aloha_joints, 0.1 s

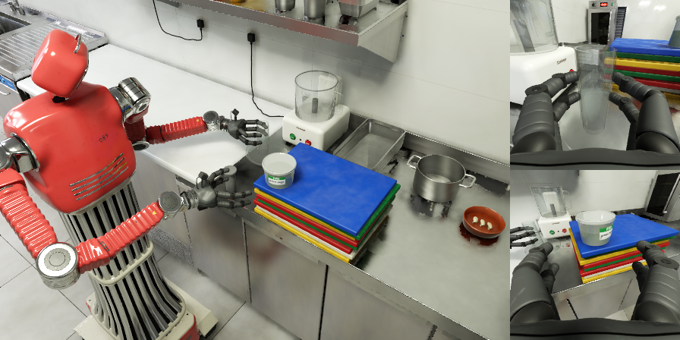R joints 68 13 -88 99 11 -18 146, 478 252 214, 32 93 -18, 94 -33 1, 122, tips 19 -70 146, 18 69 147, -18 69 147, -18 -69 147. L joints -32 9 60 111 -74 35 -162, 280 641 116, 96 26 -5, 26 -97 0, 46, tips 18 31 146, 18 -31 146, -18 -31 146, -18 31 146. Torso joints 519. Camera 1183 -477 1117, -50 59 -64, 78 62 -4
[-0.564, 0.156, 1.041, 1.935, -1.283, 0.611, -2.823, 0.36, 0.018, 0.031, 0.146, 0.018, -0.031, 0.146, -0.018, -0.031, 0.146, -0.018, 0.031, 0.146, 1.182, 0.226, -1.539, 1.731, 0.197, -0.317, 2.554, 0.97, 0.019, -0.070, 0.146, 0.018, 0.069, 0.147, -0.018, 0.069, 0.147, -0.018, -0.069, 0.147, 0.519]

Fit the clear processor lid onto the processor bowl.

[-0.660, 0.222, 1.058, 2.052, -1.373, 0.513, -2.600, 0.24, 0.018, 0.007, 0.138, 0.018, 0.005, 0.132, -0.018, 0.005, 0.132, -0.018, -0.004, 0.133, 1.182, 0.226, -1.539, 1.732, 0.197, -0.317, 2.554, 0.97, 0.018, -0.069, 0.146, 0.018, 0.070, 0.147, -0.018, 0.069, 0.147, -0.018, -0.069, 0.146, 0.519]
